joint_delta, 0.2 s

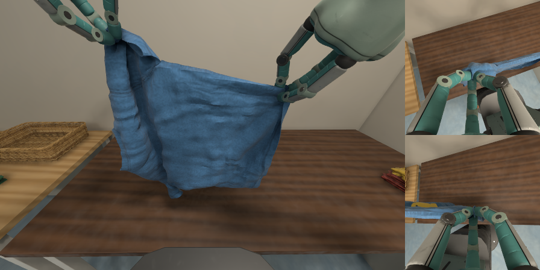R joints 153 44 -91 113 -94 106 -12, 370 -152 1244, 56 20 -80, -44 -75 -50, 1, tips 0 -6 148, 7 7 148, -8 7 149. L joints 157 36 -91 93 -96 118 -53, 371 144 1330, 56 -21 -80, 10 -95 31, 1, tips 0 8 147, 9 -5 146, -5 -4 147. Torso joints 248. Base. Head 0 32. Camera 113 0 1305, 85 0 -53, 0 -100 0

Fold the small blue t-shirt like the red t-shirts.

R500500500500500500500551t500536472i463476461m541474458 L500500500500500500500545t500467476i465520465m537523460 B500500500
